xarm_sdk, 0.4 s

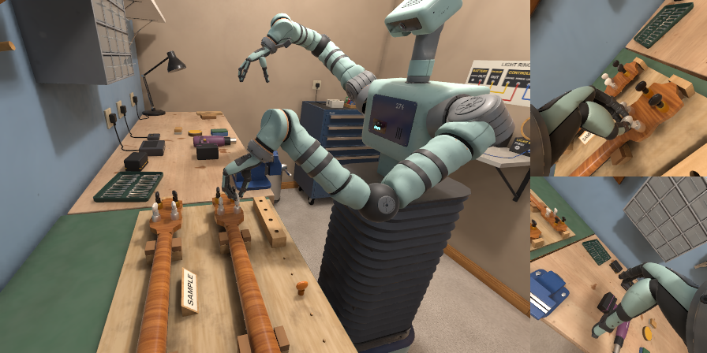R 465 -314 358, 0 0 -100, 100 0 0, 81, tips 13 -10 103, 18 89 104, 3 90 105. L 603 113 113, 0 0 -100, -100 -1 0, 4, tips 13 -29 104, 20 -46 105, 5 -45 105. Base. Camera 697 663 423, -26 -87 -42, -96 27 6
right.set_servo_cartesian([464.7, -314.1, 357.7, -179.9, -0.1, 90.0])
right.set_gripper_position(850)
right.move_thumb(12.6, -10.3, 103.3)
right.move_index(17.8, 89.0, 104.3)
right.move_middle(3.4, 89.6, 105.3)
left.set_servo_cartesian([602.9, 113.1, 113.0, 179.9, -0.1, -89.3])
left.set_gripper_position(46)
left.move_thumb(13.1, -28.8, 103.8)
left.move_index(20.0, -46.2, 104.9)
left.move_middle(4.9, -45.3, 105.2)
base.move(0.0, 0.0, 0.0)

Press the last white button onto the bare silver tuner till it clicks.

right.set_servo_cartesian([464.7, -314.2, 357.7, -179.9, -0.1, 90.0])
left.set_servo_cartesian([603.6, 112.5, 107.4, 179.9, 0.0, -89.4])
left.set_gripper_position(0)
left.move_thumb(14.0, -37.1, 101.2)
left.move_index(19.2, -41.9, 103.3)
left.move_middle(5.1, -41.9, 103.2)
base.move(0.0, 0.1, 0.0)
